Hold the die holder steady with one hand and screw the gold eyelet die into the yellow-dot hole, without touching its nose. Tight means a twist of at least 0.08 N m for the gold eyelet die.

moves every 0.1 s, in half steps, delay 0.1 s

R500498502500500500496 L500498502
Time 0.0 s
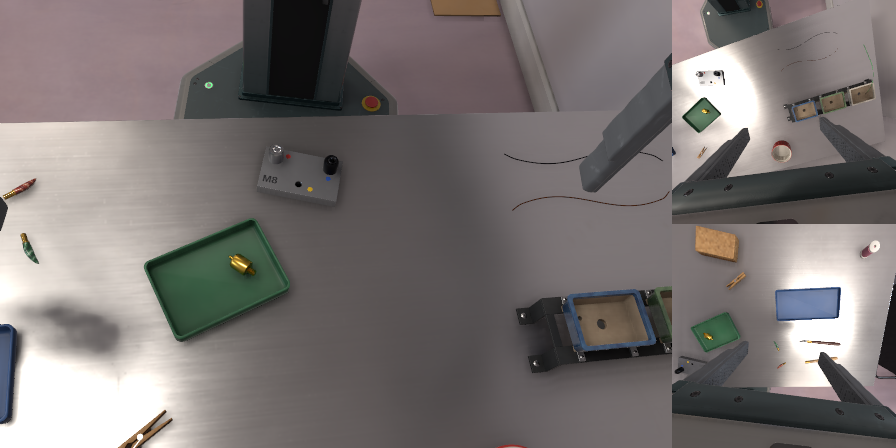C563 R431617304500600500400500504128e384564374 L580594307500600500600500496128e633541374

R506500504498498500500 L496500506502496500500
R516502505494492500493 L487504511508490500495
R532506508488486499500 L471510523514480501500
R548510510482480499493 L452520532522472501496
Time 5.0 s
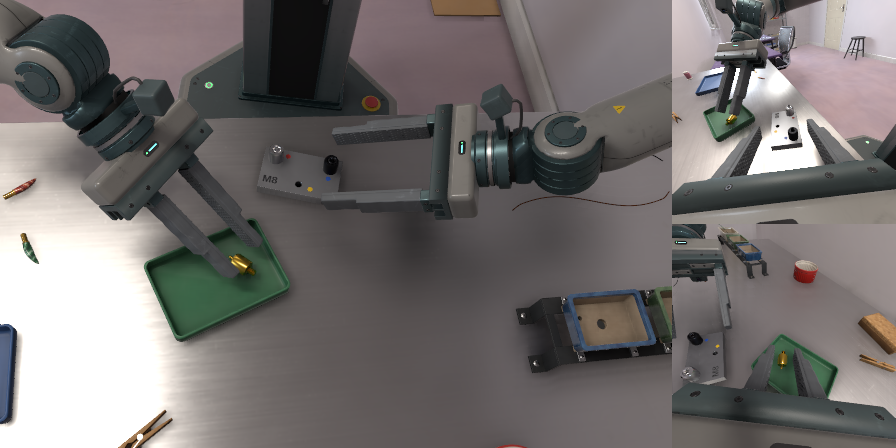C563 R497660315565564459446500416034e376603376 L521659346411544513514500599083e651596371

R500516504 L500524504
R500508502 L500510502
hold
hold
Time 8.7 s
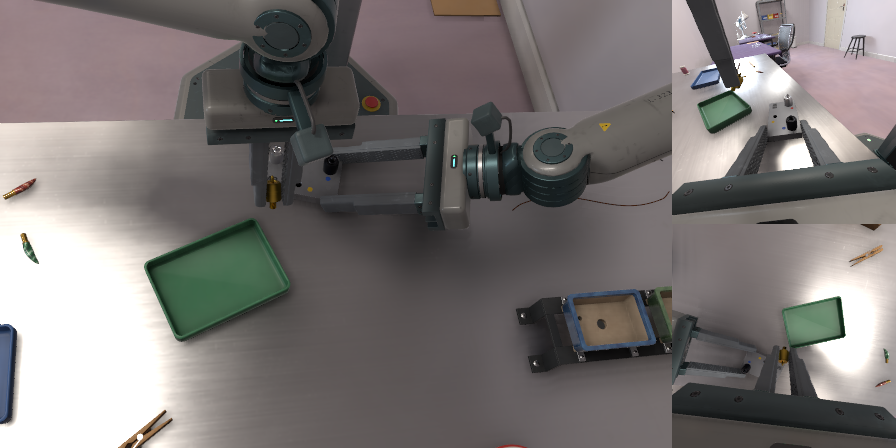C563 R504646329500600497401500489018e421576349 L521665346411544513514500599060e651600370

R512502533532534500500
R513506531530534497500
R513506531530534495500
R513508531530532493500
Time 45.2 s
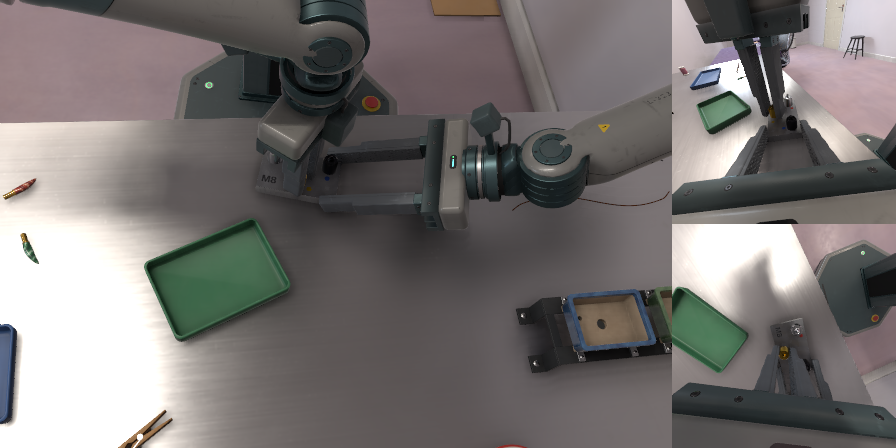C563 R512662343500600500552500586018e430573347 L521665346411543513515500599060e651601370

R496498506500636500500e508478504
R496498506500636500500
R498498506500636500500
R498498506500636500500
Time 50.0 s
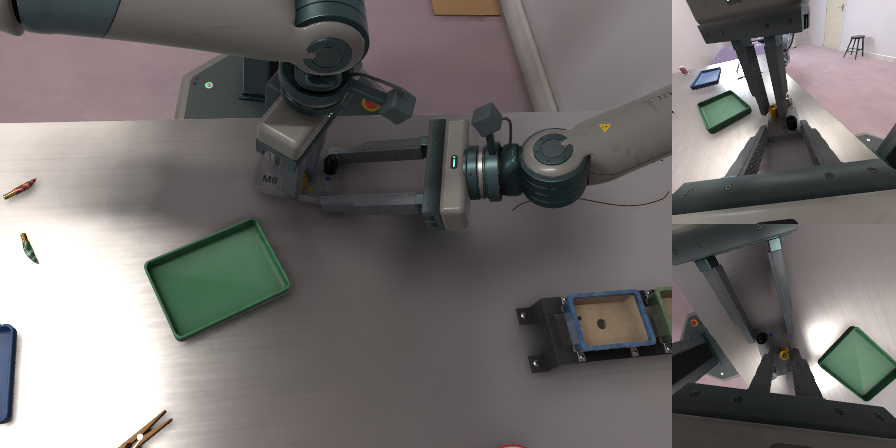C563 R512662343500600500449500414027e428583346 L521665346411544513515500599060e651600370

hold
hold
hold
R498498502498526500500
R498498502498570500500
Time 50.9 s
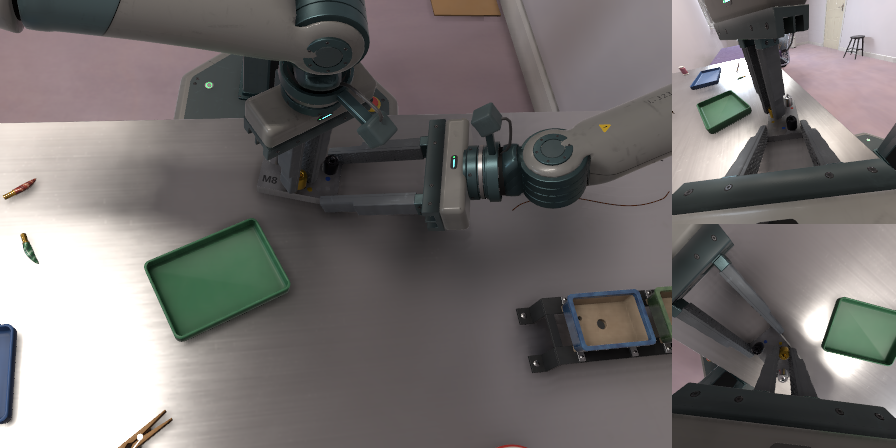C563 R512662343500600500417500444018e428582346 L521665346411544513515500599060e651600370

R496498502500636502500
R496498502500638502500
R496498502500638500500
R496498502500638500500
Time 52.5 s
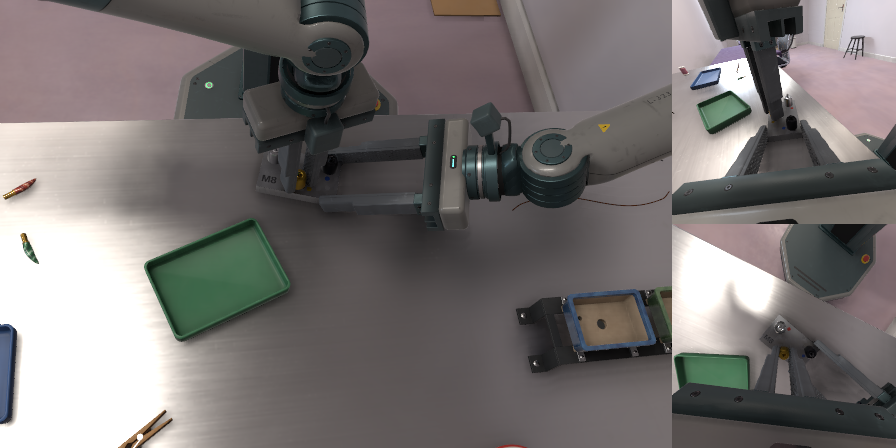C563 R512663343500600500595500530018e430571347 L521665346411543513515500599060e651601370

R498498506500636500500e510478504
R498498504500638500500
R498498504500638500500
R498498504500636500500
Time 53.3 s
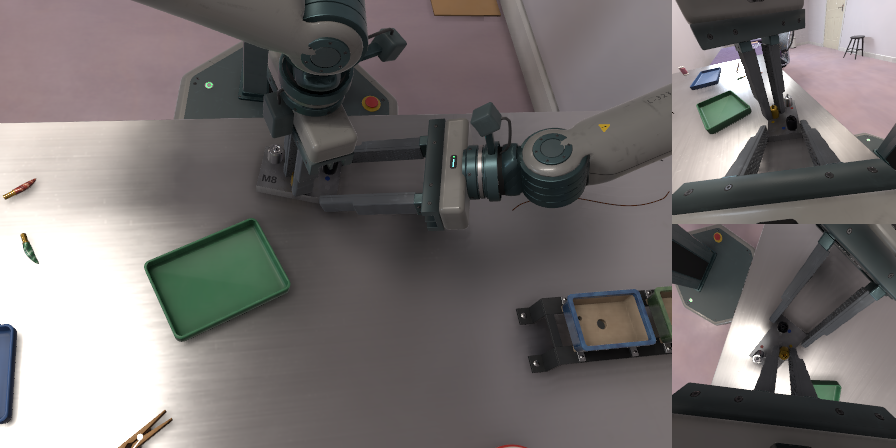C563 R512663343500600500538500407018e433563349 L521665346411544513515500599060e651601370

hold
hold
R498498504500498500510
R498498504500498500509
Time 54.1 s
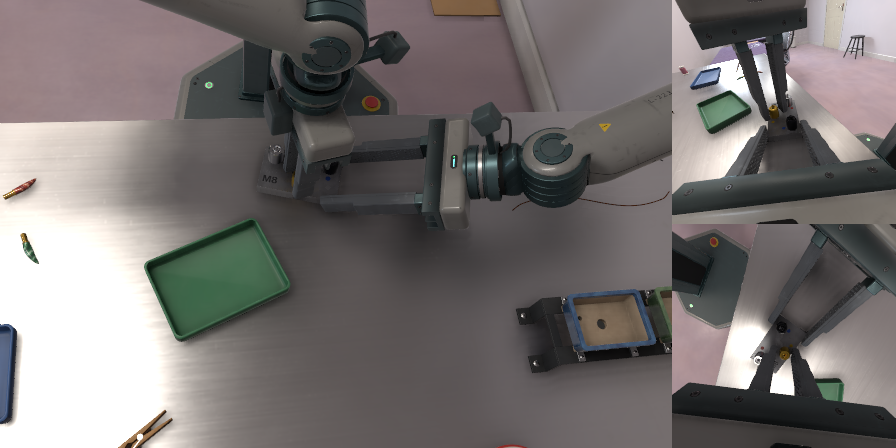C563 R512663343500600500532500405027e433563349 L521665346411544513515500599060e651600370

R500498502500390500500
R498498502500370500500
R498498502500364500500
R498500502500364500500e490522496
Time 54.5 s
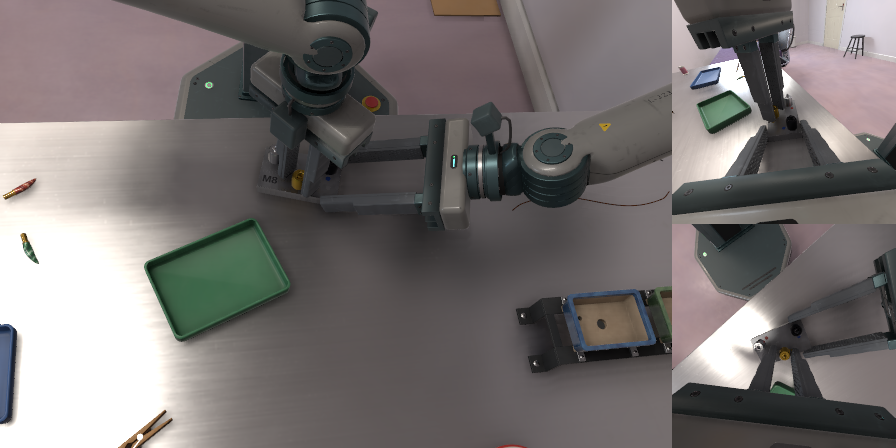C563 R512663343500600500582500443027e432566348 L521665346411544513515500599060e651600370

R500498502500362500500
R500498502500364500500
R498498502500364500500
R498498500500364500500e494522496
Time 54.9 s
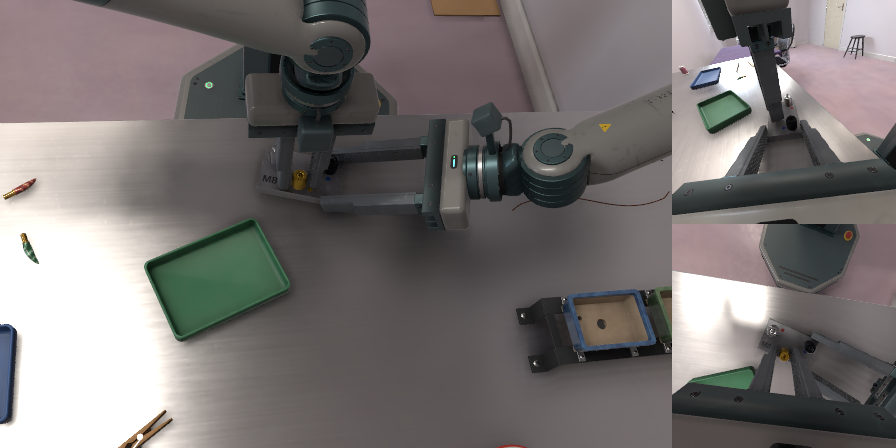C563 R512663343500600500599500513027e431570348 L521665346411544513515500599060e651600370

R498500502500362500500
R498500502502362500500
R500498502502364500500e496522496
R498498502500364500500
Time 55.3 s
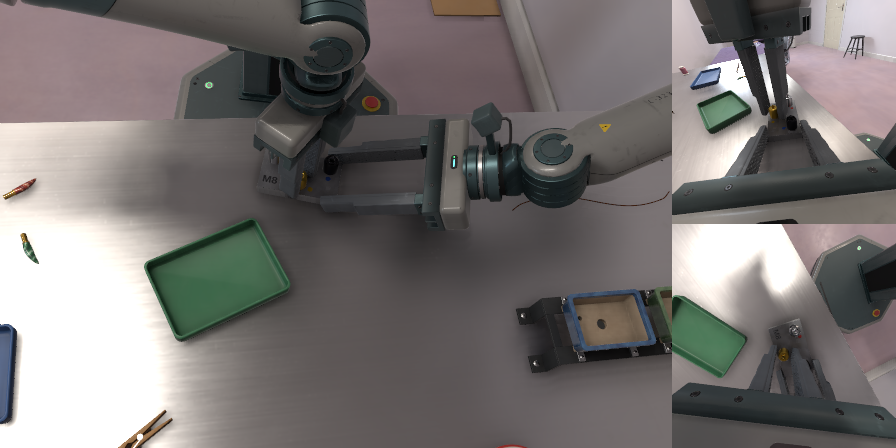C563 R512663343500600500548500588027e430574347 L521665346411544513515500599060e651600370

R498498502500364500500e496514498
R498500502500364500500
R498498502500364500500
R498498502500362500500e498516498
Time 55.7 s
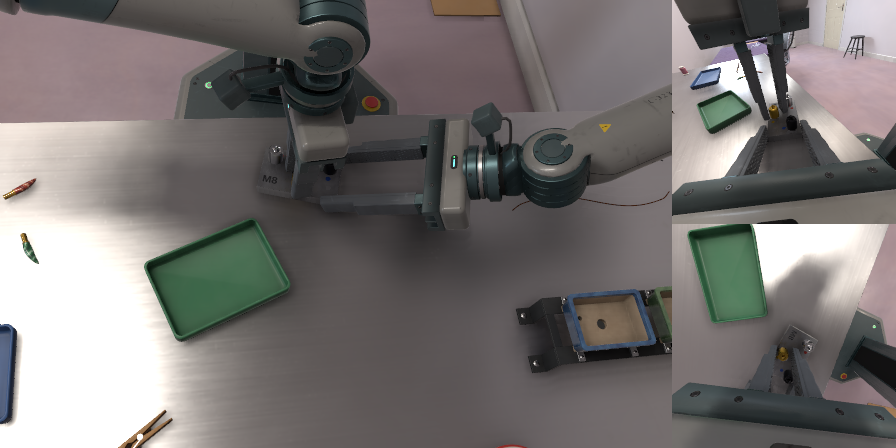C563 R512663343500600500468500595027e429576347 L521665346411544513515500599060e651600370

R498498502502362500500
R500498502502364500500
R500500502500364500500e498514498
R498498502500364500500
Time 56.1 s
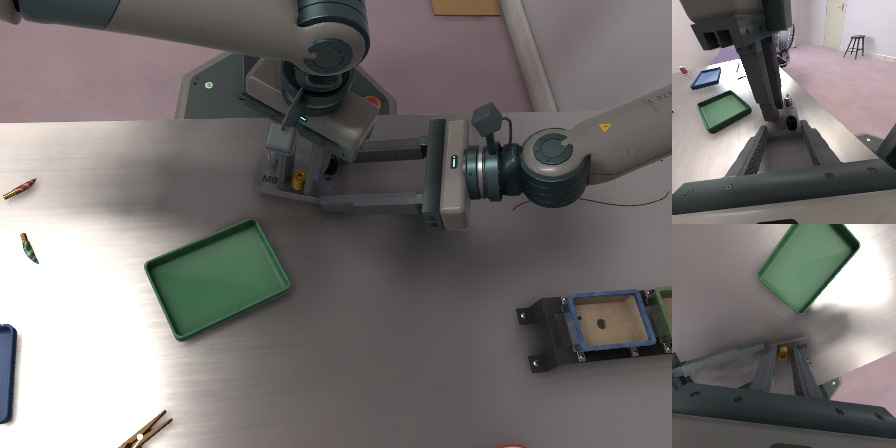C563 R512663343500600500408500540027e428579346 L521665346411544513515500599060e651600370

R498498502500362500500
R498498502500364500500
R500500502500364500500e502514498
R498500502500364500500
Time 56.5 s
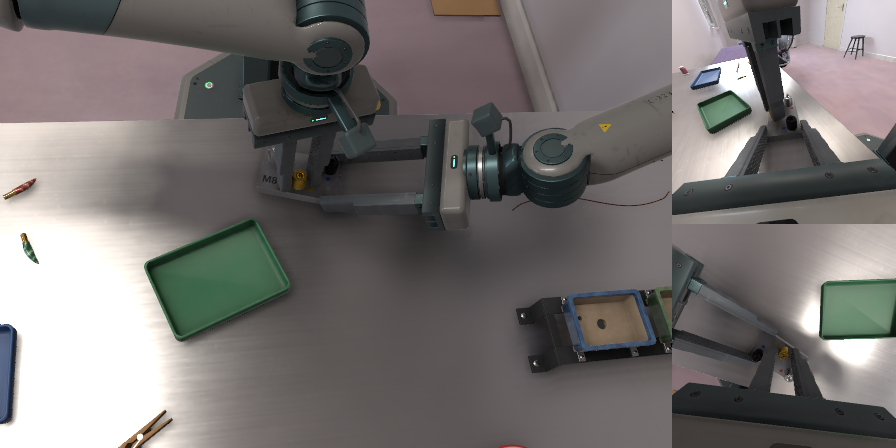C563 R512663343500600500409500459027e428581346 L521665346411544513515500599060e651600370

R498498502500388500500
R498498502500432500500
hold
hold
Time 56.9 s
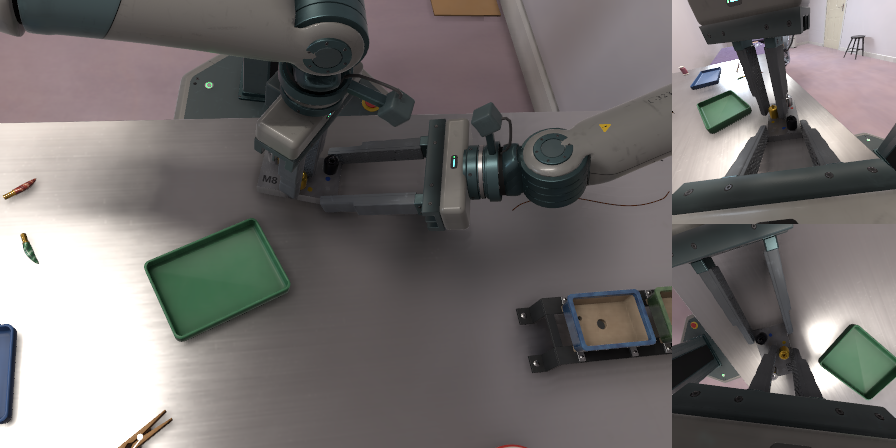C563 R512663343500600500447500415027e428583346 L521665346411544513515500599060e651600370

R500498502500500500473
hold
hold
hold
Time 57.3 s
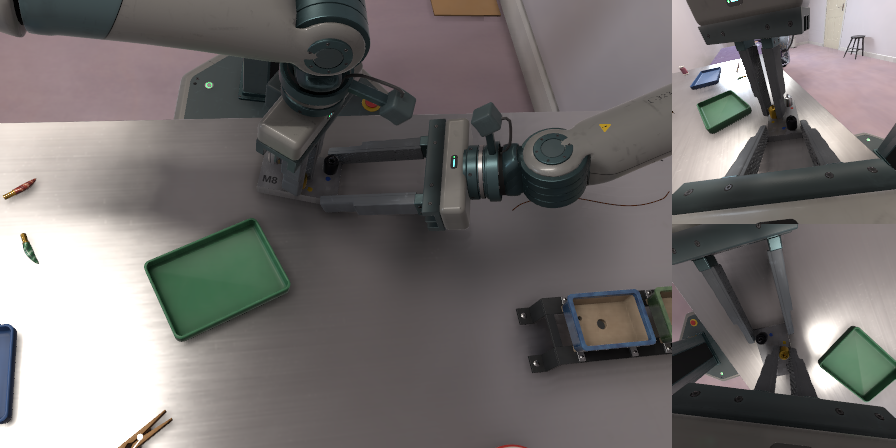C563 R512663343500600500449500414018e428583346 L521665346411544513515500599060e651600370

R498498502500524500500
R498498502500568500500e504494500
R498498502498610500500
R498498502498630500500
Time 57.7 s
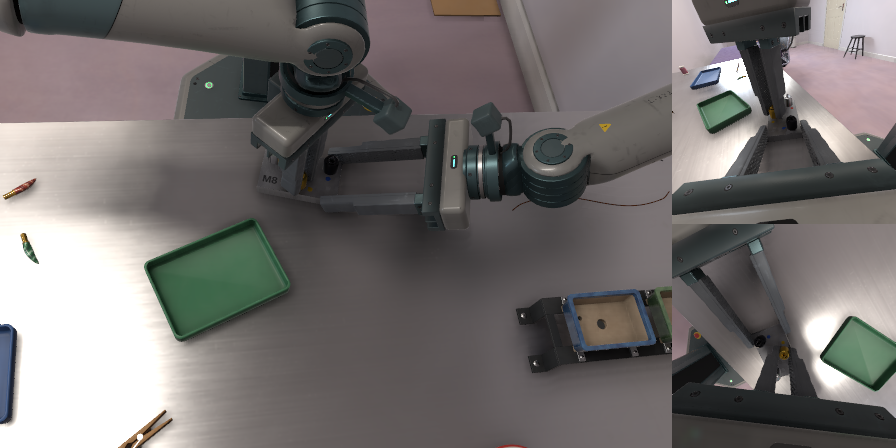C563 R512663343500600500437500422018e428583346 L521665346411544513515500599060e651600370

R498498502498636500500e502486502
R498498500500636500500
R498498500500638500500
R496498500500638500500
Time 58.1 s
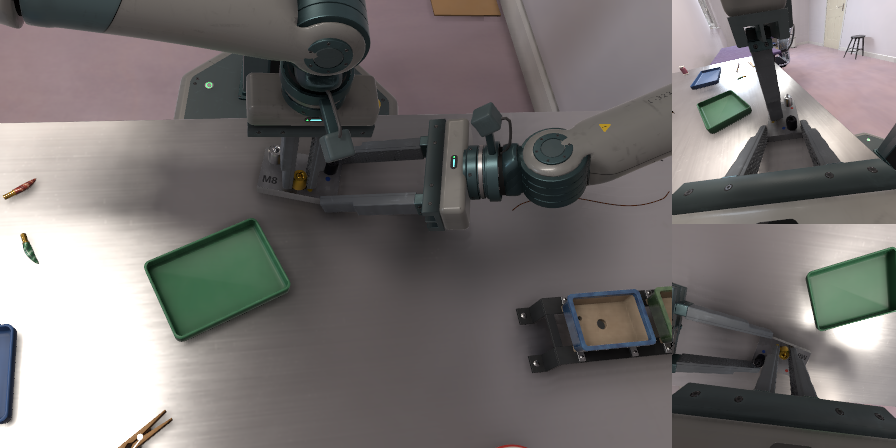C563 R512663343500600500400500502018e428580346 L521665346411544513514500599060e651600370

R496498502498638502500
R496498502498636502500e504486500
R496498502500636502500
R496498502500636500500e504482502
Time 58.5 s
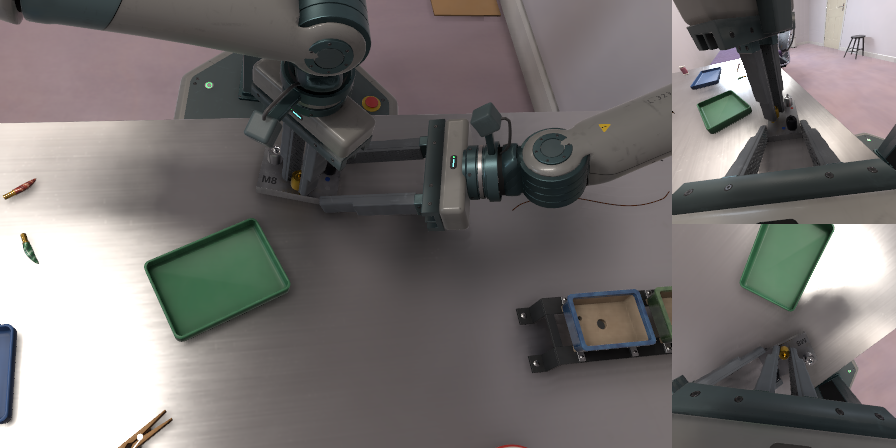C563 R512663343500600500435500576018e429579346 L521665346411544513515500599060e651600370

R494498502500638500500
R494498504500636502500
R494498504500636502500
R494498504500636502500e506482502
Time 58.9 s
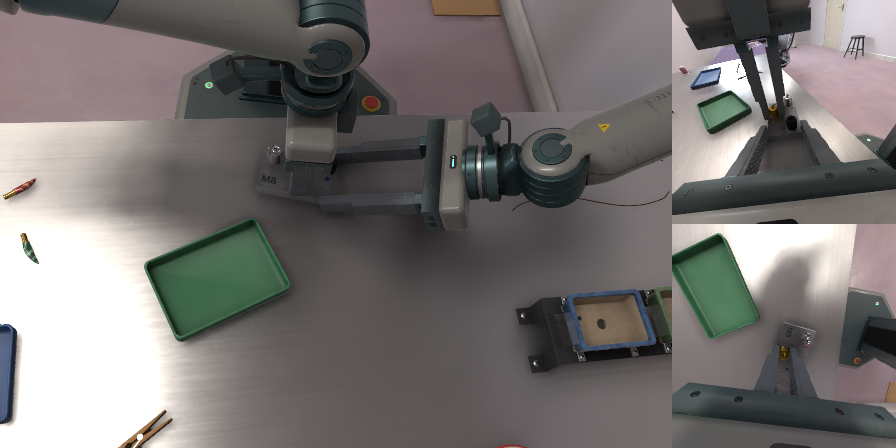C563 R512663343500600500502500600018e429576347 L521665346411544513515500599060e651600370

R496498504500638500500
R496498504500638502500
R496498504500638502500
R496498506500636500500e510482502
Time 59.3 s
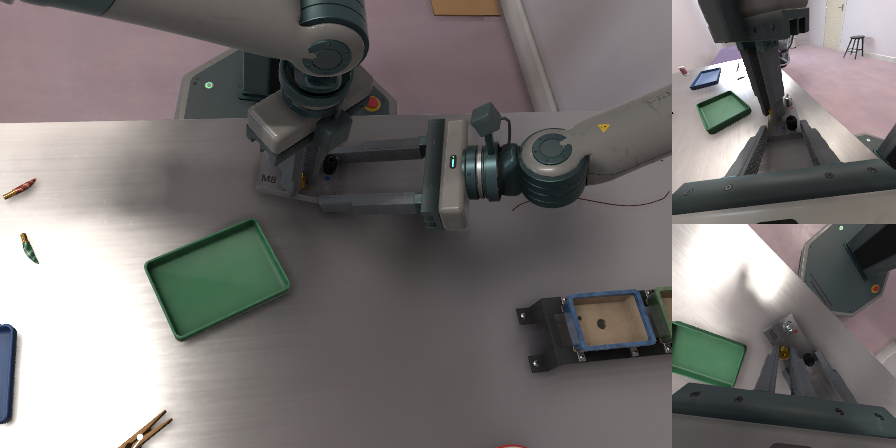C563 R512663343500600500582500558018e430573347 L521665346411543513515500599060e651601370

R496498506500636500500
R498498506500636500500
R498498506500636500500e512482503
R498498504500636500500
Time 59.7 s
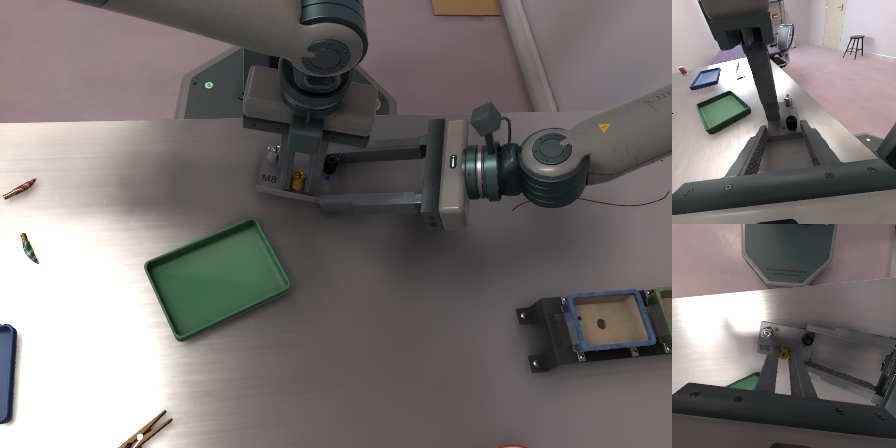C563 R512663343500600500598500478018e431570348 L521665346411544514515500599060e651600370

R498498504500638500500
R498498504500638500500e514478505
R500498504500612500500
R500498504500568500500
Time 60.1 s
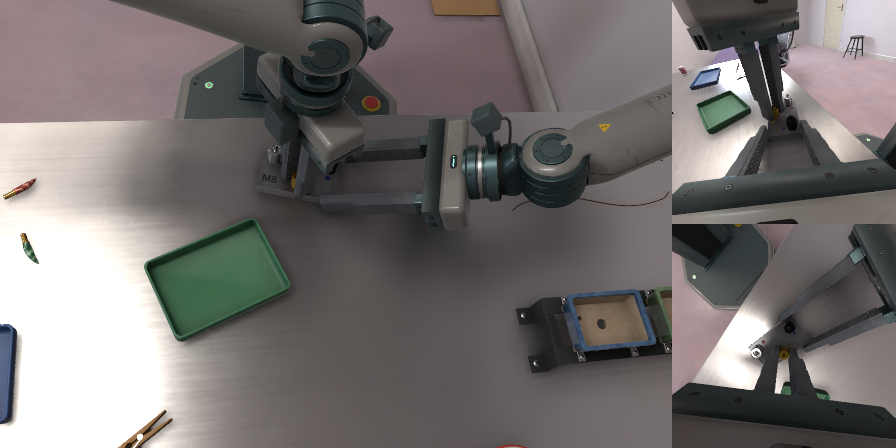C563 R511663343500600500550500413018e432566348 L521665346411544514515500599060e651600370

hold
hold
hold
hold
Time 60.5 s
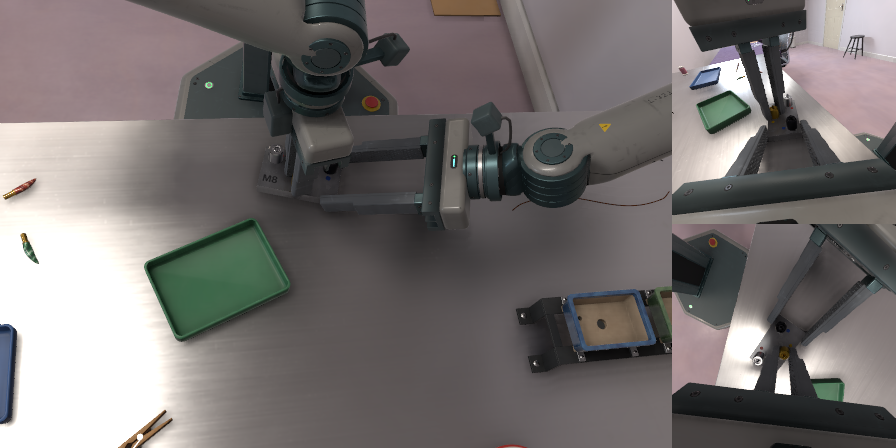C563 R512663343500600500531500405018e433564349 L521665346411544514515500599060e651600370

R498498502500498500510
R498498502500498500509
hold
R498498502
R498498502500476500500
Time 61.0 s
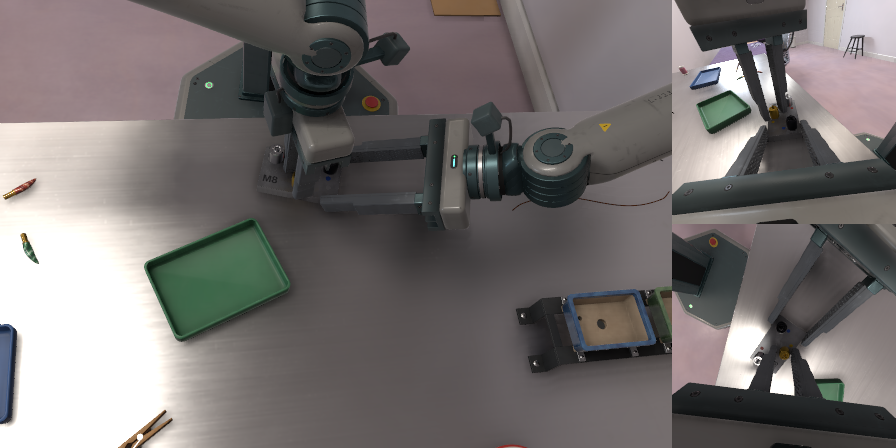C563 R512663343500600500532500405027e433564349 L521665346411544513515500599060e651600370

R498498502500432500500
R498498502500392500500
R498500502500370500500e496526494
R500500502500364500500
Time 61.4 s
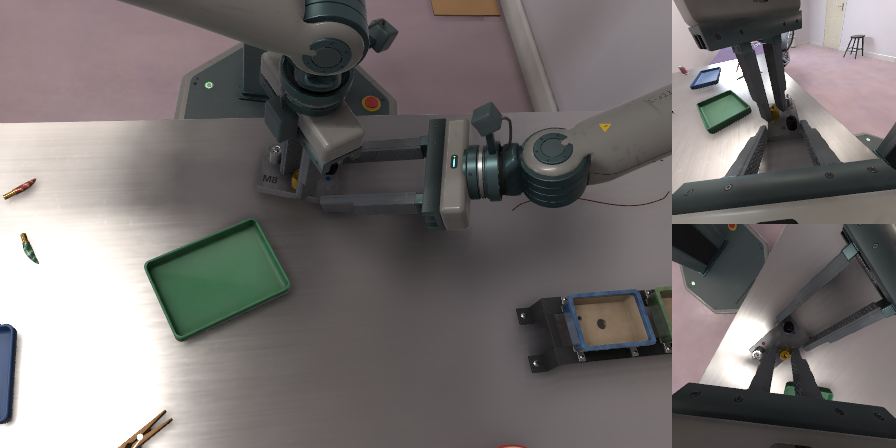C563 R512663343500600500561500421027e432566348 L521665346411544513515500599060e651600370

R500498502500364500500
R500498502500364500500
R498500502500364500500e496522496
R498498502500364500500
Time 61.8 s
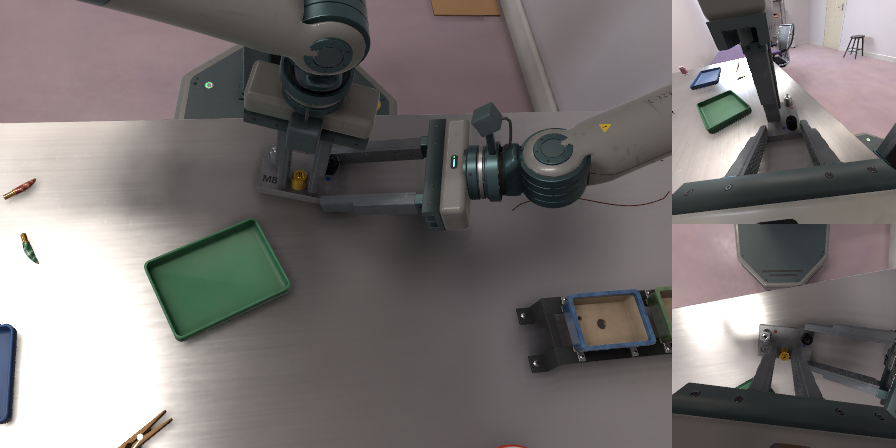C563 R512663343500600500600500491027e431570348 L521665346411544513515500599060e651600370

R498498502500364500500
R498498502502366500500
R498500502502366500500e494516498
R498498502500364500500
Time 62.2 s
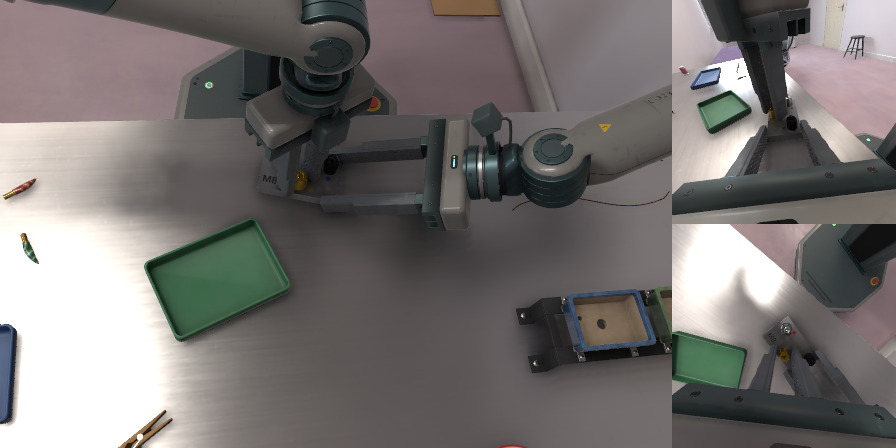C563 R512663343499600500574501567027e430573347 L521665346411544513515500599060e651600370

R498498502500364500500
R498498502500364500500
R500500502502366500500
R498500502500364500500e496514498
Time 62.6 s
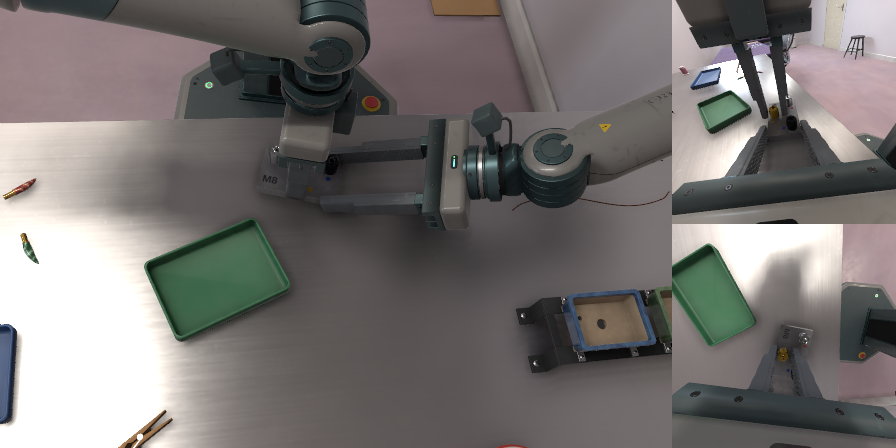C563 R512663343499600500511500599027e429576347 L521665346411544513515500599060e651601370

R498498502500364500500
R498498502500364500500
R500498502502364500500
R500498502502364500500e496514498
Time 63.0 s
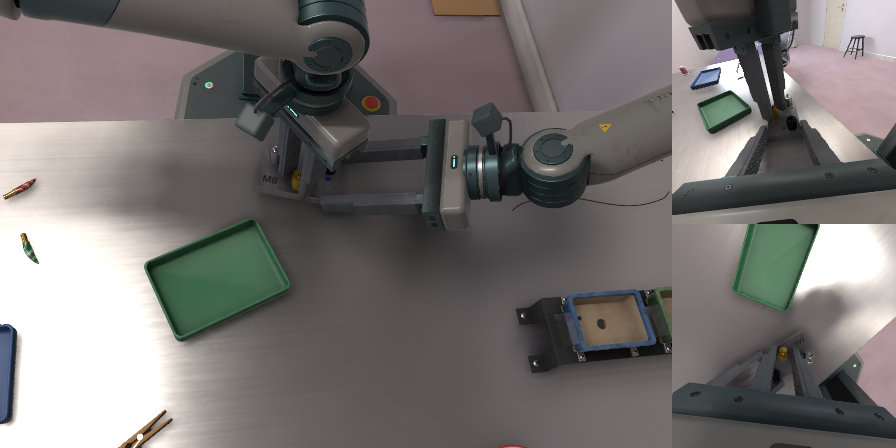C563 R512663343500600500427500568027e429578346 L521665346411544513515500599060e651601370

R498498502500364500500
R498498502500366500500
R498500502500366500500
R500500500500390500500
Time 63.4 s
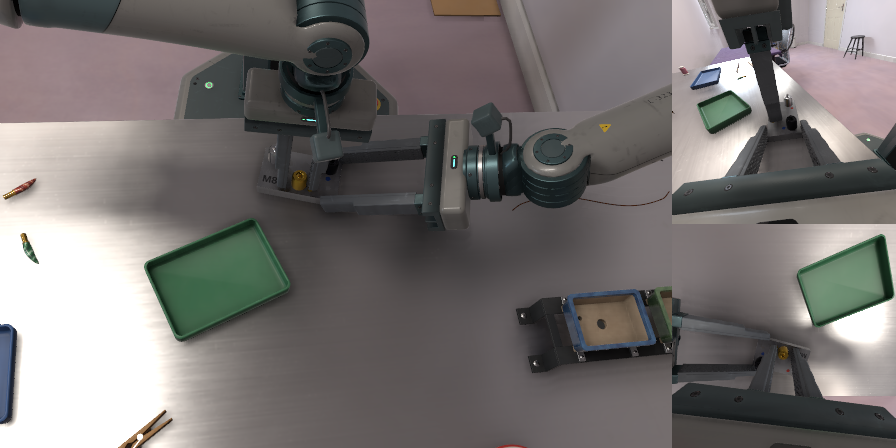C563 R512663343500600500400500492027e428581346 L521665346411544513515500599060e651600370

R498498502500432500500e498502500
R498498502
hold
R498498502500500500473
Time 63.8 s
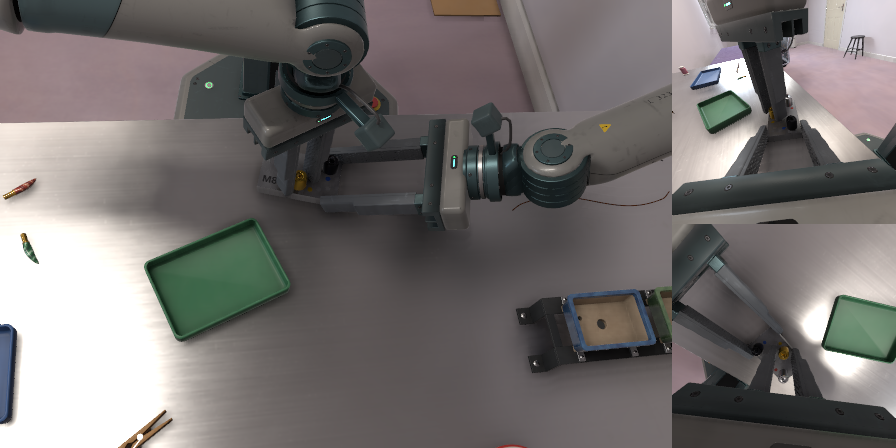C563 R512663343500600500416500445027e428582346 L521665346411544513515500599060e651600370

hold
hold
hold
R498498502500524500500
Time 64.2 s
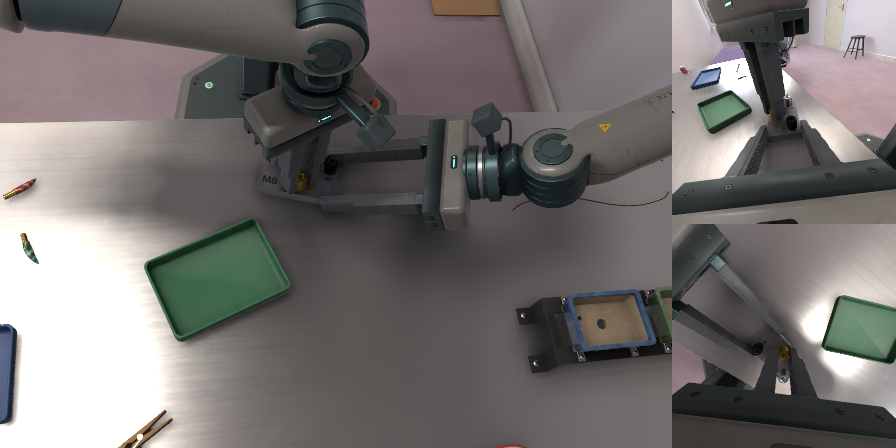C563 R512663343500600500416500445018e428582346 L521665346411544513515500599060e651600370

R498498502500568500500
R498498502500608500500
R498498502498630500500
R498498500498636500500e506490500
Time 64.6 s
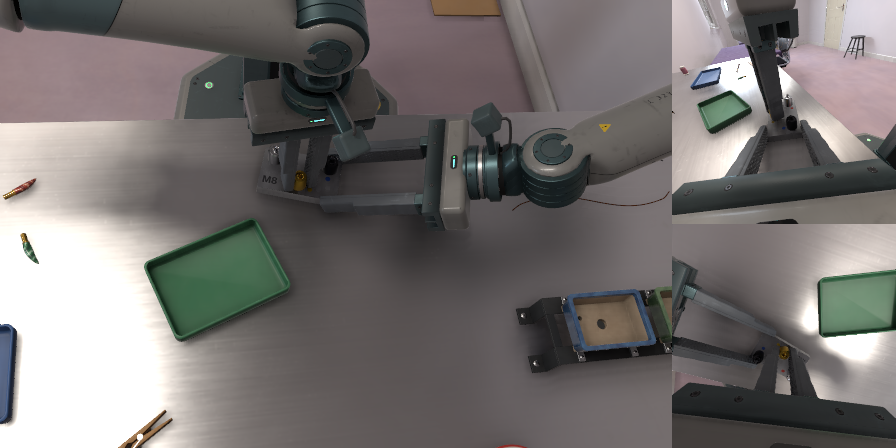C563 R512663343500600500401500485018e428581346 L521665346411544513514500599060e651600370

R496498500500636500500
R496498502500636500500e504484502
R496498502500636500500
R496498502500636502500
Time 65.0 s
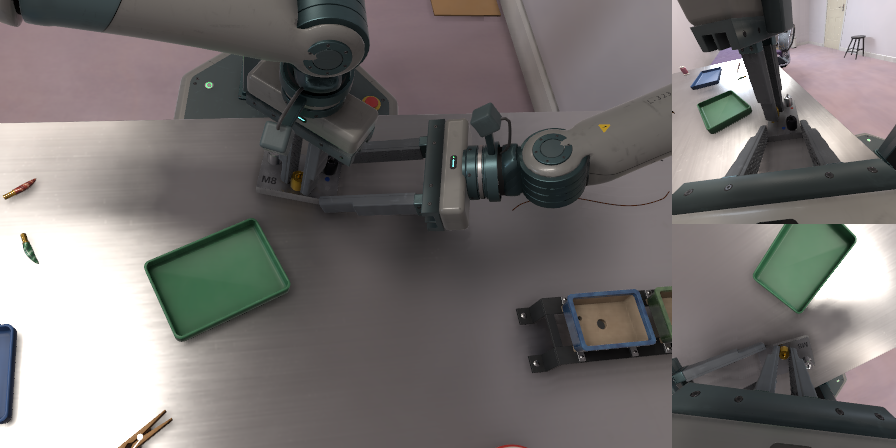C563 R512663343500600500422500562018e428579346 L521665346411544513514500599060e651600370

R496498502500636502500
R496498502500636502500e502482502
R496498504500636502500
R496498504500638502500
